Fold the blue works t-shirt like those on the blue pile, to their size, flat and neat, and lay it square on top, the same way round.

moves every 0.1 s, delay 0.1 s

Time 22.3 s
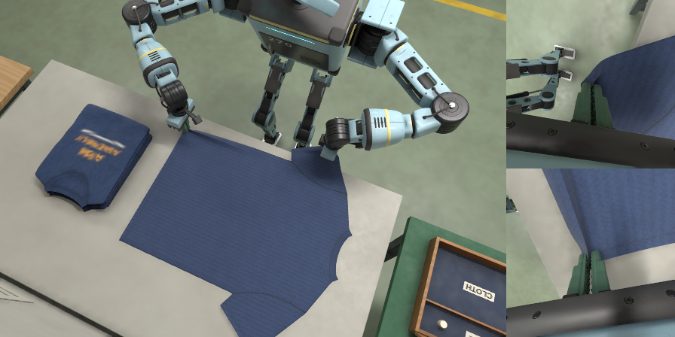C566 R439790422501600500458500409005e406724491 L571789397509598519460521411003e641718392

R508500520 L509499520505500498500
R509500520 L509499520505500498500
R508500519 L508499519504500498500
R508500518 L508499518504500498500
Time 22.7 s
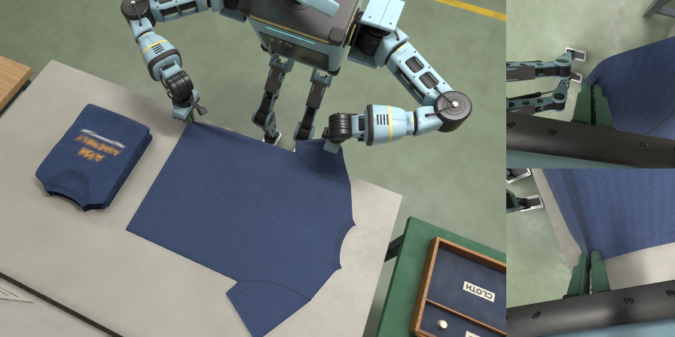C566 R443790430500600500458500409005e404724497 L575789405511596525460527412003e644719393

R507500517 L508499517504500498500
R507500516 L507500516504500498500
R507500515e498496508 L506500515504500498500
R506500514 L506499514504500498500
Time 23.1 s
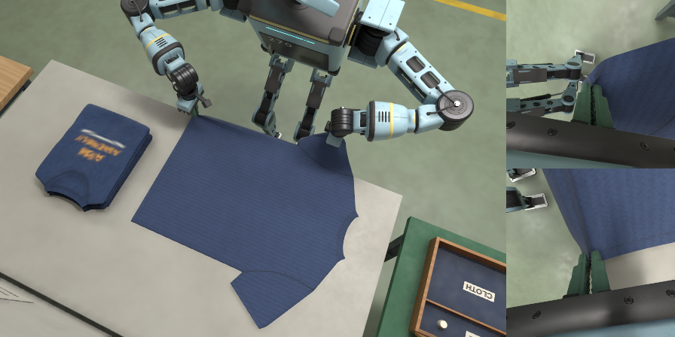C566 R446790438500600500458500409005e403724501 L579788412514594530461533414003e646720395

R505500512 L506499512503500499500
R504501510 L505500510502500499500
R503500506 L502500506
R501500502
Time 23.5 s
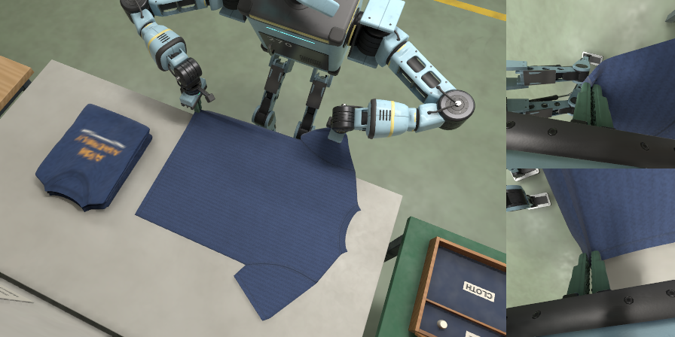C566 R449790443501600500458500409005e403724504 L581788418516593534462537415003e647721396

L500500500
hold
hold
hold
hold
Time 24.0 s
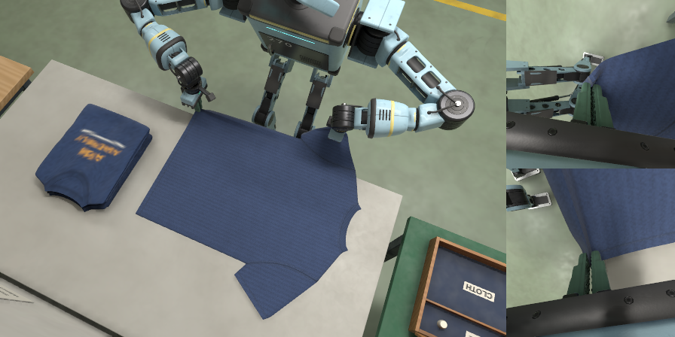C566 R449790443501600500458501409005e403724505 L581788418516593534462538415003e647721396

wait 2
R500499500 L500495500e501495500
R500498499 L500490499499500500500e501491500
R499497499 L499485498
R499495499 L499482497499500501500
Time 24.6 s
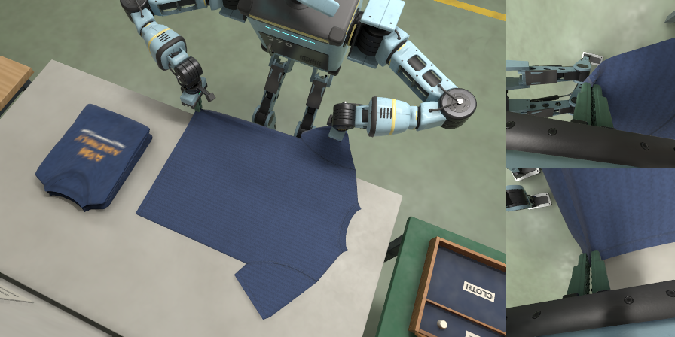C566 R449789443501600500459501409005e403723505 L581785418516593533462536415003e647719396

R499493499 L499480495499500501500
R499493498 L498479494498500501500
R499493497 L497478491
R498493496 L496477489498500500500
